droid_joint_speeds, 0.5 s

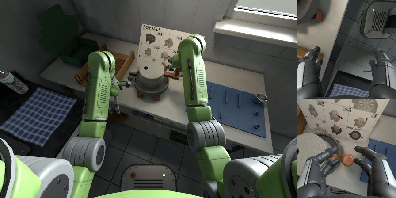R joints -6 -8 82 47 30 -109 133, 639 -164 228, 52 -4 -85, -7 -100 0, 42, tips 19 -29 147, 18 29 147, -18 29 147, -18 -28 147. L joints -4 -27 96 46 116 152 122, 467 169 160, 0 0 -100, -100 -2 0, 126, tips 18 74 147, 18 -74 147, -18 -74 147, -18 74 147. Torso joints 660. Base. Camera 103 0 742, 53 0 -85, 0 -100 0

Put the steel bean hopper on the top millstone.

[0.16, 0.02, 0.11, 0.24, 0.36, -0.53, 0.17, 0.41, 0.000, -0.037, 0.000, 0.000, 0.038, 0.000, 0.000, 0.039, 0.000, 0.000, -0.039, -0.001, 0.00, 0.00, 0.02, -0.02, -0.01, 0.01, -0.01, 0.00, 0.000, 0.000, 0.000, 0.000, 0.000, 0.000, 0.000, 0.000, 0.000, 0.000, 0.000, 0.000, -0.004, 0.000, 0.000, 0.000]
